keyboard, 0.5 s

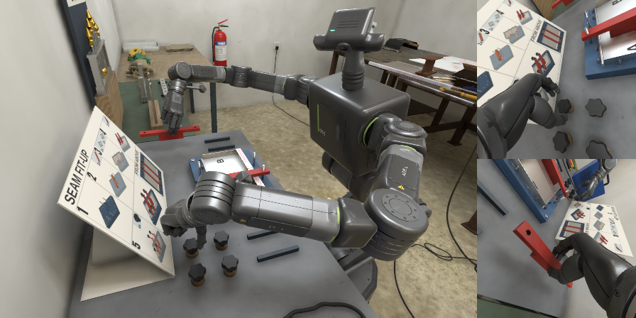R -252 461 908, -39 91 -12, 31 0 -95, 20, tips 17 27 124, 24 63 126, 6 63 126, -9 40 58, -21 41 52. L -106 492 420, -1 100 1, 74 1 -67, 50, tips 15 -14 125, 23 -79 126, 6 -79 126, -10 -40 66, -22 -39 60. Base. Camera 1353, 1 55 84, 100 -2 0

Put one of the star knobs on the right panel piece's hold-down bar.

R> d87 r11 s69 x15 ring -1 3 -2 little 0 1 -2 L> x1
